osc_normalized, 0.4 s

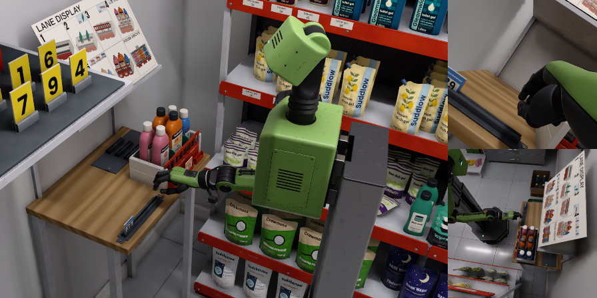R 459 -252 935, 58 3 -81, 81 1 58, 8, tips 19 58 116, 21 80 125, 4 81 125, -10 38 59. Base. Camera -16 1077 2125, 17 -80 -58, -96 -26 7

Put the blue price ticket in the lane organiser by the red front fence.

[0.197, 0.551, -0.001, 0.110, 0.108, -0.081, 0.84, 0.000, 0.000, 0.000, 0.000, 0.000, 0.000, 0.000, 0.000, 0.000, 0.000, 0.000, 0.000, 0.000, 0.000, 0.000]
